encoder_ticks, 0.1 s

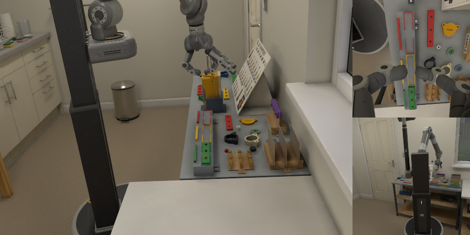R joints 27 23 -13 128 14 35 -46, 403 -235 1024, 8 7 -99, 93 -37 4, 12, tips 0 -19 158, 30 124 158, 0 17 160, -30 125 157. Torso joints 897. Base. Camera 51 -1629 1457, 15 91 -39, 98 -20 -10
2352,2312,1902,3508,2202,2446,1530,12,0,-19,158,30,124,158,0,17,160,-30,125,157,897,0,0,2048

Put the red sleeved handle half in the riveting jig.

2260,2267,1890,3530,2162,2464,1628,13,0,-19,158,30,125,157,0,17,160,-30,124,157,897,0,0,2048
